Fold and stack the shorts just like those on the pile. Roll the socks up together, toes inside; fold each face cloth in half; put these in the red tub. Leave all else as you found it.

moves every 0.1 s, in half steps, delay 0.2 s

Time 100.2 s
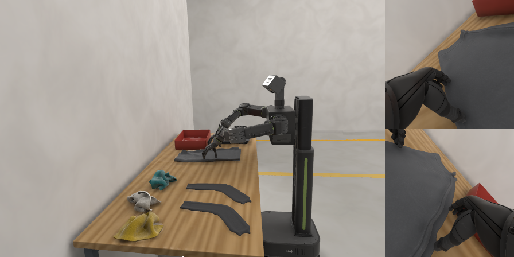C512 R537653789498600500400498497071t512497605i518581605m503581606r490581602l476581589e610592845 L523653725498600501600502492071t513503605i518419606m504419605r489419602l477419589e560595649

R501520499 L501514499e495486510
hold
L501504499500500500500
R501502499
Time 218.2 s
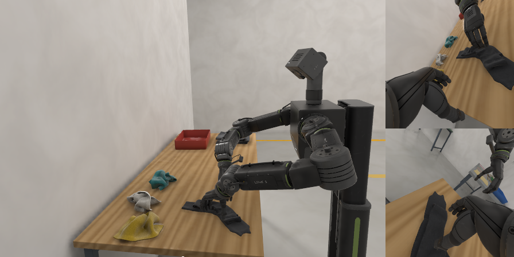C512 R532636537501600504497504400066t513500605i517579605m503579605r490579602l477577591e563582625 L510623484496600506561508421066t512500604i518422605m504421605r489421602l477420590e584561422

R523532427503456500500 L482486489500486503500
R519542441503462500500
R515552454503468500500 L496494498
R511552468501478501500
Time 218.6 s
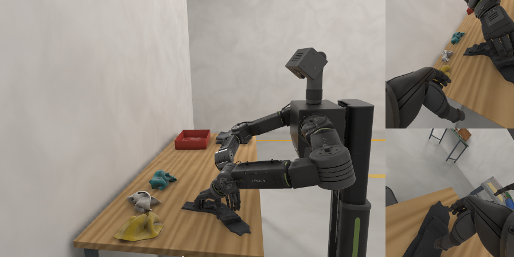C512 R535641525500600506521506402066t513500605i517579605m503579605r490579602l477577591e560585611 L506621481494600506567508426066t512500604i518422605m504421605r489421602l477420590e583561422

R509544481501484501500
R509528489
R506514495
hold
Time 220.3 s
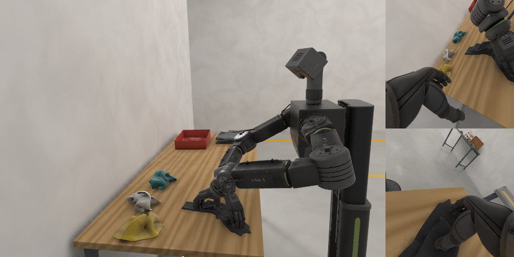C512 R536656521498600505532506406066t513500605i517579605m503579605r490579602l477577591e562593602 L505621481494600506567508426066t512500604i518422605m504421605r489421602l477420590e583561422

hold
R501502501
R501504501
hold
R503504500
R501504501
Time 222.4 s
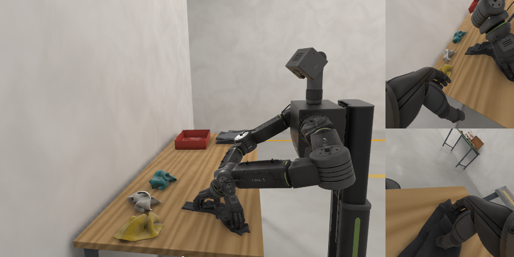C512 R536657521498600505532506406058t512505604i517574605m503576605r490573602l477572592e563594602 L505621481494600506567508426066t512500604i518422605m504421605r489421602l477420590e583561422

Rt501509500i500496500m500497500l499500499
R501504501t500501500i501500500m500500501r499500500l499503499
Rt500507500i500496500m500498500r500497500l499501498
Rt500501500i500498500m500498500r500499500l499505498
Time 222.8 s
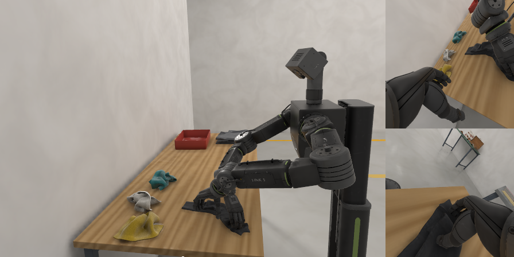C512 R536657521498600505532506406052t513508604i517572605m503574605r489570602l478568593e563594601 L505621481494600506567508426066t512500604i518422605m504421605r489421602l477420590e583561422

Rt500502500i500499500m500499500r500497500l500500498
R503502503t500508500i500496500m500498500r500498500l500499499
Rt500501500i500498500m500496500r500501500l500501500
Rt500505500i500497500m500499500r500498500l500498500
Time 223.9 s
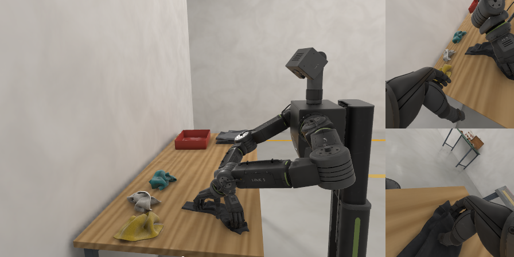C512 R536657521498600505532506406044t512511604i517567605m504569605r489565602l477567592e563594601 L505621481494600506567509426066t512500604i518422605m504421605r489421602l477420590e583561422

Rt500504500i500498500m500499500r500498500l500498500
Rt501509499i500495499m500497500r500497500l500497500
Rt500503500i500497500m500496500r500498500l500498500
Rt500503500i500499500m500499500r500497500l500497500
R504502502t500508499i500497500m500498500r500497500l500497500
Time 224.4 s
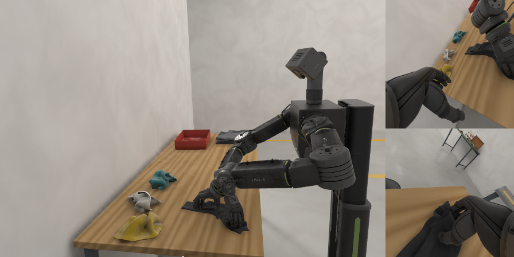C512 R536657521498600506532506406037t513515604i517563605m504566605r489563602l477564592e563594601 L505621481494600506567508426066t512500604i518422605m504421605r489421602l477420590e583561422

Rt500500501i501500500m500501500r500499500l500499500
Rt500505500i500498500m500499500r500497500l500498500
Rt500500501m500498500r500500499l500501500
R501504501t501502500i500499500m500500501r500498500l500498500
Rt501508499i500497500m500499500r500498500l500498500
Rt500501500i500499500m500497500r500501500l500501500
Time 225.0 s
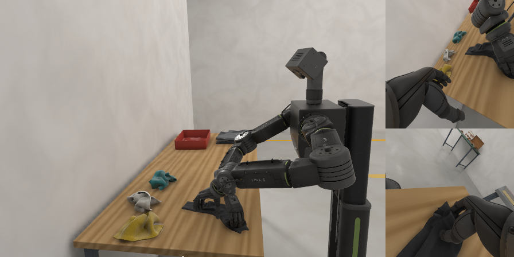C512 R536657521497600506532506406032t512518605i518560605m504563605r489559602l477561592e563594601 L505621481494600506567509426066t512500604i518422605m504421605r489421602l477420590e583561422

Rt501506499i500498500m500498500r500498500l500498500
R503502500t500499500r500499500l500499500
Rt500501500i500500501r500497500l500497500
Rt501506499i500498500m500499500r500497500l500497500
Rt501513498i500495499m500497499
Rt500501500i500499500m500499500r500501500l500501500
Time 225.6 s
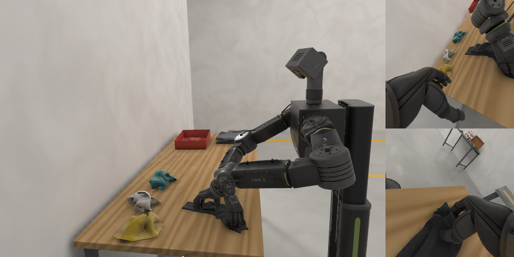C512 R536657521498600506532506406029t513518604i518558606m504561605r489557602l477558592e563594601 L505621481494600506567508426066t512500604i518422605m504421605r489421602l477420590e583561422

Rt500504500i500496500m500499500r500497500l500498500
Rt500499501i500499501m500499501r500499500l501500500
Rt500500501i500499500m500496500r500499500l500499500
Rt500502500i500498499m500499500r500497500l500497500
R503504503t501508498i500494498m500498499r500495500l500495500
Rt500503500i500498500m500496500r500498500l500499500
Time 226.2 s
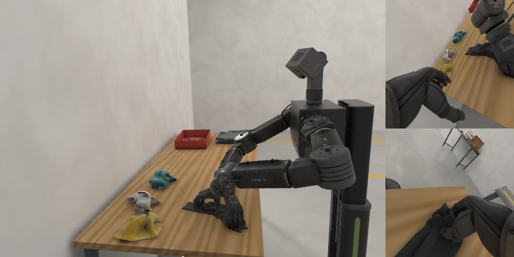C512 R536657520498600506532506406020t513523604i518555605m504557605r489555602l477556592e563594601 L505621481494600506567509426066t512500604i518422605m504421605r489421602l477420590e583561422

Rt500503499i500499500m500499500r500497500l500498500
Rt501508498i500498499m500498499
Rt500498500i500501500m500497500r500501500l500501500
Rt500504500i500499500m500499500r500497499l500498500
Rt501509498i500496499m500498500
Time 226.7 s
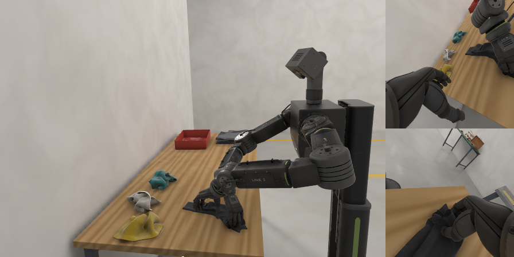C512 R536657521498600506532506406016t513525604i518552605m504554605r489552602l477553592e563594602 L505621481494600506567509426066t512500604i518422605m504421605r489421602l477420590e583561422

Rt501514496i500493498m500497499l500497500
Rt500501500i500501500m500499500r501500500l501500500
Rt500504499i500499500m500498500r501498500l500498500
R503502500t501509497i500496499m500497499
Rt501511497i500494499r500498500
Rm500497499r500498500
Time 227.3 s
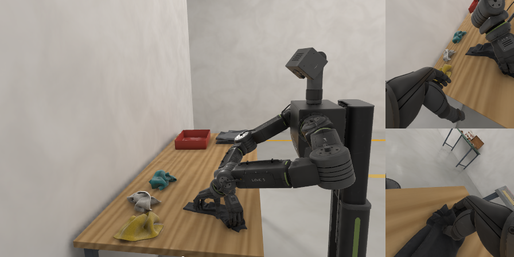C512 R536657521498600506532506406009t513529603i518549604m504552605r490549602l477550592e563594602 L505621481494600506567509426066t512500604i518422605m504421605r489421602l477420590e583561422

Rt501510497i499495499
Rt501511496i499494498m500497499r500498500l500499500
R503504500r500498500
Rm500497499
Rl500499500
hold
hold
Ri500494498
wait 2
R503496503
R503490503499502499500
R503482506
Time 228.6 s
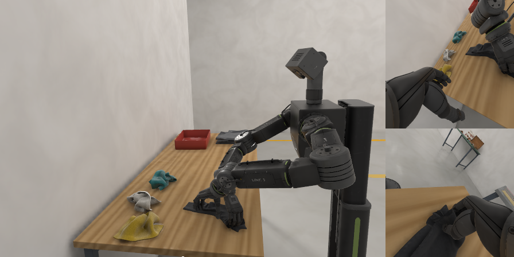C512 R536657521498600505532506406007t513531603i517549605m504551604r490547603l477548592e563594601 L505621481494600506567508426066t512500604i518422605m504421605r489421602l477420590e583561422

R501474507497504500500
R501464510496504498500
R500458511496506498500r500499500
R498454513496508498500
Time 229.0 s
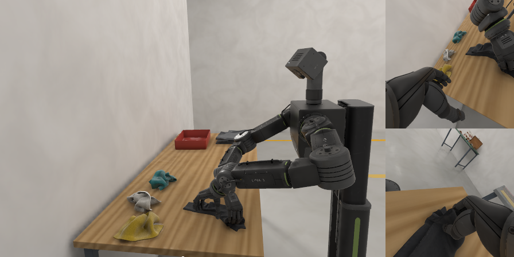C512 R536654521498600504531505405006t513531603i517549605m504550604r490547603l477548592e562593604 L505621481494600506567508426066t512500604i518422605m504421605r489421602l477420590e583561422

R495452513496510498500
R492454512496510498500t499496502i500502501m500500501r500497500l500497500
R494466511m500497501r500494499l500495500
Rl500495500
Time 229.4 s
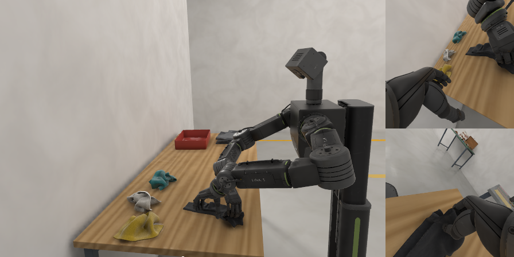C512 R535647523499600502526502404007t513531603i517549605m504550604r490546603l476547592e562591608 L505621481494600506567509426066t512500604i518422605m504421605r489421602l477420590e583561422

Rm500495500r500494499l501494500
Rm500495500
Rm500495500
Rm500495500
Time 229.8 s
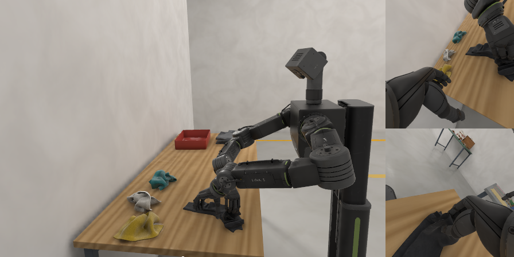C512 R534645524500600502525502403009t512527605i517551606m503546605r489539602l477541592e561590609 L505621481494600506567508426066t512500604i518422605m504421605r489421602l477420590e583561422

Rm500495500
Rm500495500
Rt501509498i500495499m500499499r500502500l500502500
Rt501515496i500492498m500498498
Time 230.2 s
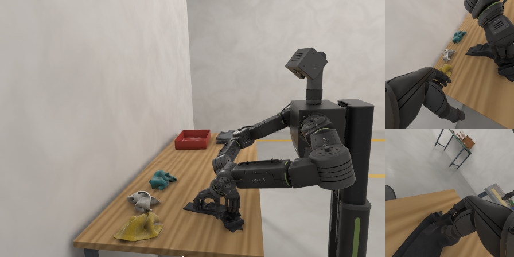C512 R534645524500600502525502403007t512527605i517551606m503540606r489538602l477539592e561590609 L505621481494600506567508426066t512500604i518422605m504421605r489421602l477420590e583561422

Rt502519494i500490497m500497497
Rr500500501
Rl500499500
Rr500499500
hold
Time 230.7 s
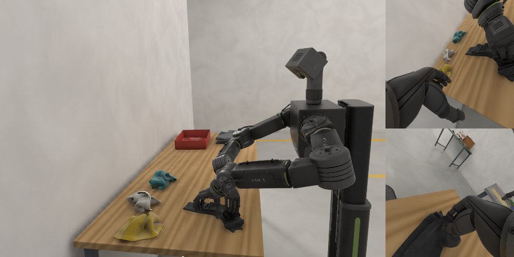C512 R534645524500600502525502403000t513533604i518547605m502542606r489540603l477541592e561590609 L505621481494600506567508426066t512500604i518422605m504421605r489421602l477420590e583561422

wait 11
R500492503500502500500
R497486506499504501500
R494476511497508500500
R491468514497510500500
R487458518497514500500
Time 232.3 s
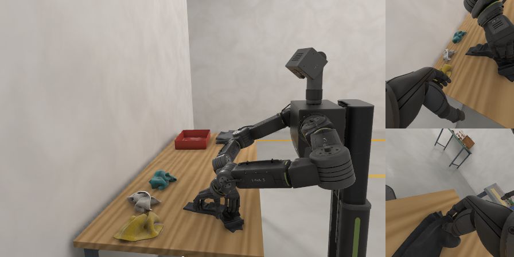C512 R533643524500600501524501403000t513533604i518547605m502542606r489539602l477540592e561589610 L505621481494600506567508426066t512500604i518422605m504421605r489421602l477420590e583561422

R484452521497516500500
R479448525496518498500
R479446525494520500500
R478446526494520500500
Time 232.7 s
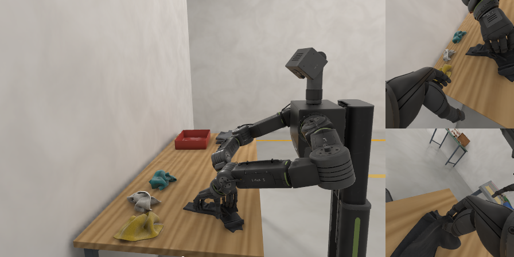C512 R531637527500600500516500401000t513533604i518547605m502542606r489539602l477540592e561586614 L505621481494600506567509426066t512500604i518422605m504421605r489421602l477420590e583561422

R476446527494520500500
R476446530494520500500
R478448529494520500500
R476448530494520500500e502472531
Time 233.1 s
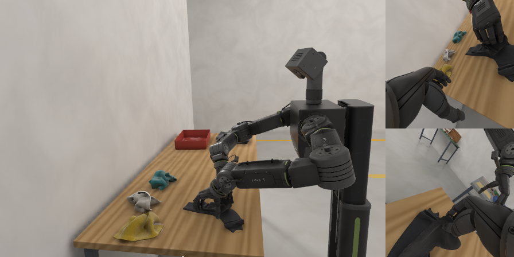C512 R527629530500600497506497400000t513533604i518547605m502542606r489539602l477540592e561583619 L505621481494600506567509426066t512500604i518422605m504421605r489421602l477420590e583561422

R476450530494520500500
R475450532493520501500
R473450533493520501500
R475452534493522501500
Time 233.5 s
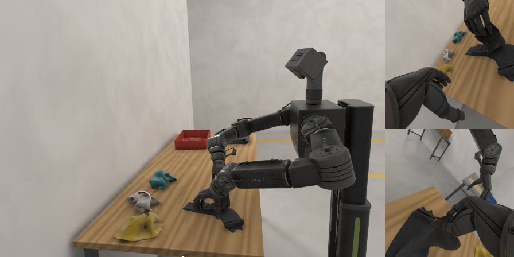C512 R523621535500600494495494400000t513533604i518547605m502542606r489539602l477540592e562579624 L505621481494600506567508426066t512500604i518422605m504421605r489421602l477420590e583561422

R475454534493522501500
R473454536494522503500
R473454536494520503500
R476458533496518501500
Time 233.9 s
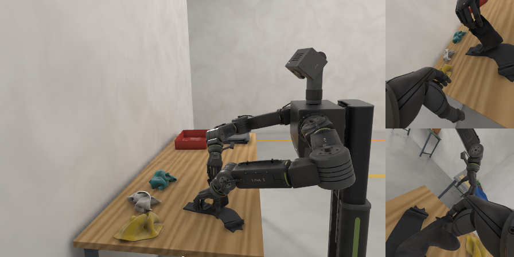C512 R518614540498599490483490402000t513533604i518547605m502542606r489539602l477540592e563576629 L505621481494600506567509426066t512500604i518422605m504421605r489421602l477420590e583561422

R479464530494516500500
R482472525496512501500
R488478519496510501500
R492486512
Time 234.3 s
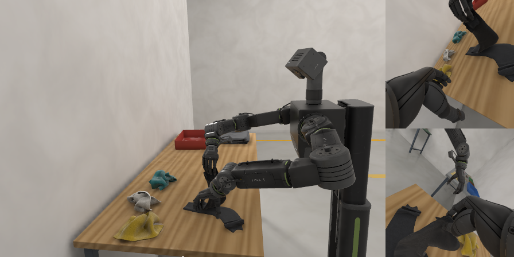C512 R514608544496599488474487404000t513533604i518547605m502542606r489539602l477540592e564574632 L505621481494600506567509426066t512500604i518422605m504421605r489421602l477420590e583561422

hold
hold
hold
hold
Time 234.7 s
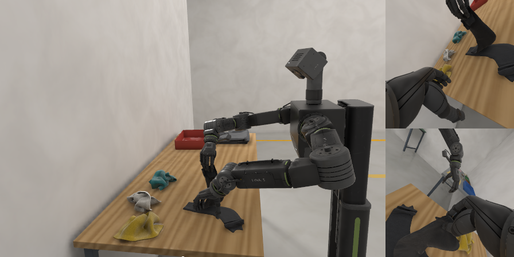C512 R512606546495599486471486405000t513533604i518547605m502542606r489539602l477540592e564573633 L505621481494600506567508426066t512500604i518422605m504421605r489421602l477420590e583561422

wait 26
R500492503500502500500
R497484506500504500500
R491474508499506501500
R485466511497508500500
R480458513496512501500
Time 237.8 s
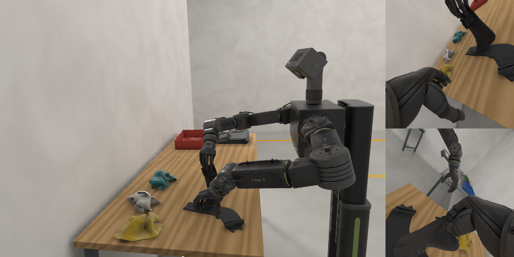C512 R512604547495599486469486406000t513533604i518547605m502542606r489539602l477540592e564572634 L505621481494600506567508426066t512500604i518422605m504421605r489421602l477420590e583561422

R475450517496514501500e497474503
R472446520496514501500e497470503
R472444523496516501500e497470503
R471444524497516503500e500470506
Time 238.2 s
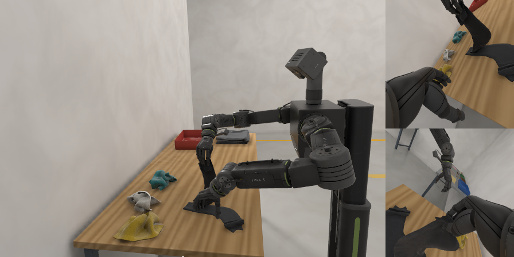C512 R508597549494599485463484408000t513533604i518547605m502542606r489539602l477540592e564569634 L505621481494600506567508426066t512500604i518422605m504421605r489421602l477420590e583561422

R471446527497516503500
R469448528496516504500
R469448528494516503500
R468448530494518503500
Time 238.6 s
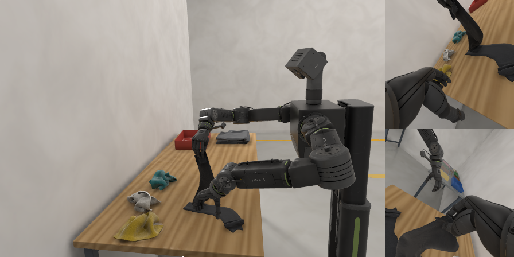C512 R503589553492598483456482412000t513533604i518547605m502542606r489539602l477540592e564565635 L505621481494600506567508426066t512500604i518422605m504421605r489421602l477420590e583561422

R469450531494518503500
R472450534496520504500
R473450536496520504500
R474452540496522504500
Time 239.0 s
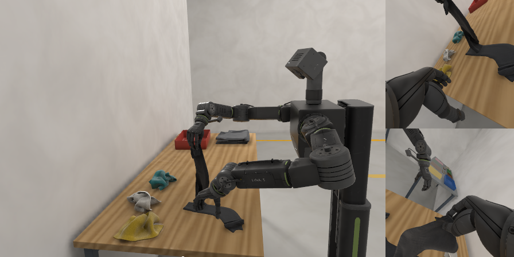C512 R497581557489598482448478418000t513534604i518547605m502542606r489539602l477540592e564561636 L505621481494600506567508426066t512500604i518422605m504421605r489421602l477420590e583561422

R474454543496522504500
R474458546496522504500
R475464550496522504500
R474476554496522504500
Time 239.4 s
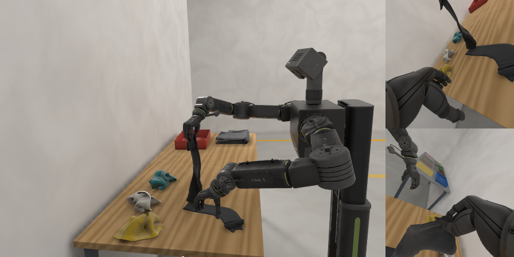C512 R492574563485597481439475425000t513534604i518547605m502542606r489539602l477540592e565558638 L505621481494600506567508426066t512500604i518422605m504421605r489421602l477420590e583561422

R472484555496522504500e515490519
R472492558497522506500 Le496500501
R472496561497522506500
R473496560497522506500
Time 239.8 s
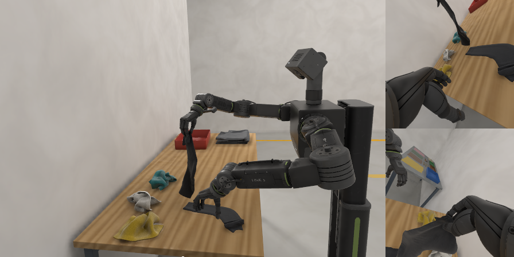C512 R488571571480596481431473433000t513534604i518547605m502542606r489539602l477540592e567556641 L505621481494600506567508426066t512500604i518422605m504421605r489421602l477420590e583562422

R475500561498522504500
R475500561498520504500
R476502563498520504500
R478502564497520503500
